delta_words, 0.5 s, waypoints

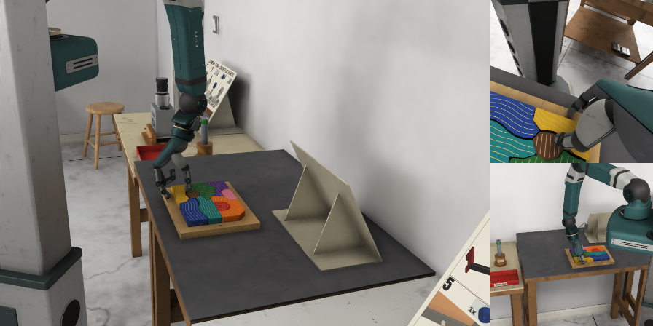R -157 517 1118, 35 89 -28, -93 31 -17, 24, tips 15 19 125, 15 72 126, 7 43 68. Base. Camera 557, 2 36 93, 100 -4 0

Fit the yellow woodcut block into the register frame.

R up 1 tipaway 0 close 1t500501500i500500499m500500506 B500500500
